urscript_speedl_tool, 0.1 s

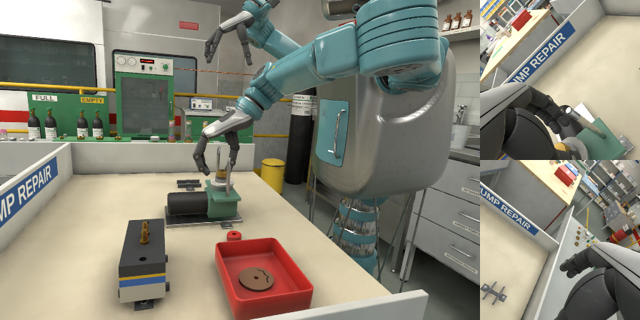R -36 -84 869, 0 100 0, -99 0 -12, 96, tips 15 -12 123, 21 106 124, 4 106 125. L -41 175 622, 0 100 0, 96 0 28, 34, tips 15 -22 124, 24 -71 125, 7 -72 126. Base. Camera 284, 2 24 97, 100 -6 0

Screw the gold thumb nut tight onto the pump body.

speedl(in_tool([0.000, 0.000, 0.000, 0.00, 0.00, 0.00]), a=5) # right
rq_move(0) # right
set_thumb([0.000, 0.000, 0.000]) # right
set_index([0.000, 0.000, 0.000]) # right
set_middle([0.000, 0.000, 0.000]) # right
speedl(in_tool([-0.098, -0.013, 0.006, 0.00, 0.00, 0.00]), a=5) # left
rq_move(164) # left
set_thumb([0.000, 0.000, 0.000]) # left
set_index([0.000, 0.000, 0.000]) # left
set_middle([0.000, 0.000, 0.000]) # left
set_base([0.000, 0.000, 0.00])
